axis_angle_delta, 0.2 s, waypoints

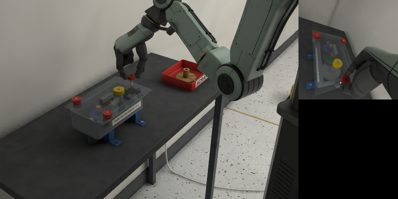R 501 160 952, 0 0 -100, 31 95 0, 11, tips 20 34 149, 21 74 150, 8 54 76, -13 52 67. Camera -471 643 1528, 74 -42 -53, -50 -87 0

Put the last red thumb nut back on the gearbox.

position: 0.0 0.0 -0.4; gripper: 0.0; thumb: 0.1 1.1 -0.3; index: 0.1 -0.9 -0.2; middle: 0.0 0.0 0.0; ring: 0.0 0.0 0.0
